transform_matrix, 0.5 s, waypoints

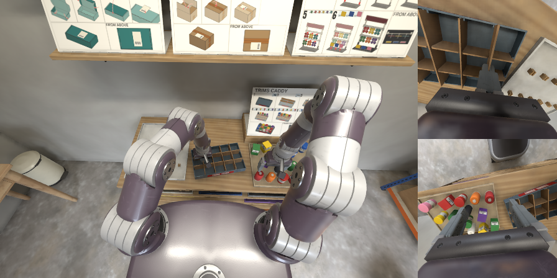R 344 -274 1047, 0 0 -100, 0 100 0, 94. L 455 56 900, 10 3 -99, -22 97 1, 2. Base. Camera 15 1 1755, 57 2 -82, 4 -100 0
right matrix: -1.000 0.000 -0.002 0.344 0.000 1.000 0.000 -0.274 0.002 0.000 -1.000 1.047; gripper: 0.094
left matrix: -0.970 -0.223 0.097 0.455 -0.222 0.975 0.027 0.056 -0.101 0.005 -0.995 0.900; gripper: 0.002
base: 0.000 0.000 0.000

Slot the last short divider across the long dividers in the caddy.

right matrix: -1.000 0.000 0.000 0.345 0.000 1.000 -0.001 -0.273 0.000 -0.001 -1.000 1.047
left matrix: -0.974 -0.225 0.038 0.457 -0.224 0.974 0.011 0.057 -0.039 0.003 -0.999 0.891; gripper: 0.000
